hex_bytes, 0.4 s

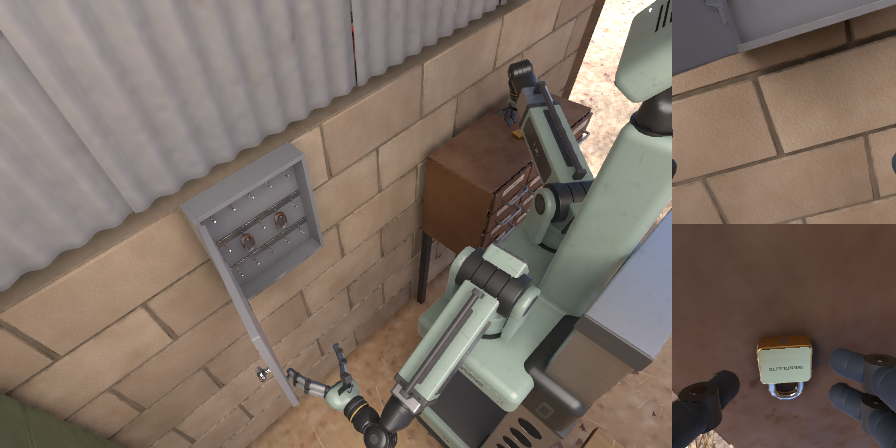R 562 903 1189, 24 96 14, -36 -4 93, 53, tips 0 -36 145, 12 35 146, -12 35 146. L -165 1002 401, -64 7 76, 74 33 59, 126, tips 0 75 145, 12 -74 147, -12 -74 147. Camera 1992, -8 75 66, 99 11 0

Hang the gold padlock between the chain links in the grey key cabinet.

7F37F09447E98128028E4800800800800800800800800800803803800800800800000800800800800800800800800800
